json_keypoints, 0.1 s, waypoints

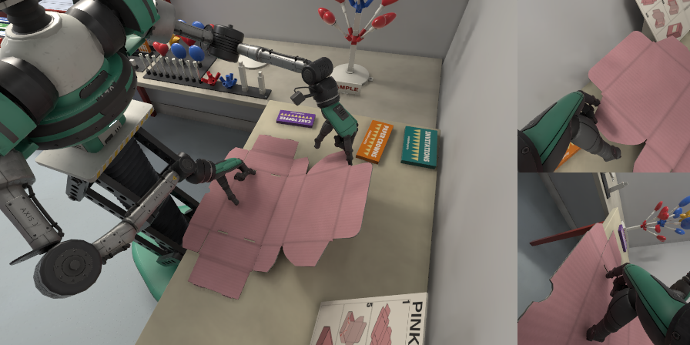R 354 75 12, 58 -3 -82, 7 100 2, 72, tips 12 -13 122, 15 104 124, 6 43 74, -10 40 66, -22 39 60. L 589 187 118, -9 -18 -98, -94 35 3, 60, tips 16 3 125, 15 -101 125, 6 -43 74, -10 -40 66, -21 -39 60. Base. Camera 670 -374 773, -30 53 -79, 92 37 -11
{"right": {"points": [284.3, 78.4, 109.8, 350.4, 29.4, 11.2, 356.8, 120.9, 12.7], "thumb": [12.0, -12.8, 121.5], "index": [15.1, 104.4, 124.1], "middle": [6.3, 43.5, 74.3], "ring": [-9.9, 40.0, 66.0], "little": [-21.6, 39.1, 59.9]}, "left": {"points": [600.7, 209.2, 235.0, 551.9, 201.3, 118.6, 626.7, 173.4, 116.5], "thumb": [15.8, 2.6, 124.6], "index": [14.6, -101.1, 125.0], "middle": [6.3, -43.4, 74.3], "ring": [-10.2, -40.2, 65.8], "little": [-21.1, -38.7, 59.7]}, "base": [0.0, 0.0, 0.000]}

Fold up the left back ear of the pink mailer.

{"right": {"points": [285.3, 77.0, 95.6, 350.3, 32.1, -2.7, 355.4, 109.8, -4.0], "thumb": [18.7, -7.8, 123.0], "index": [24.5, 91.2, 127.7], "middle": [6.3, 43.5, 74.2], "ring": [-9.9, 40.0, 66.1], "little": [-21.4, 39.1, 60.0]}, "left": {"points": [581.2, 212.0, 250.1, 531.2, 206.8, 132.8, 611.3, 173.3, 132.3], "thumb": [15.7, 11.4, 123.2], "index": [18.4, -99.1, 125.2], "middle": [6.3, -43.6, 74.0], "ring": [-10.3, -40.2, 65.4], "little": [-20.7, -38.6, 59.7]}, "base": [-0.6, -0.7, 0.000]}
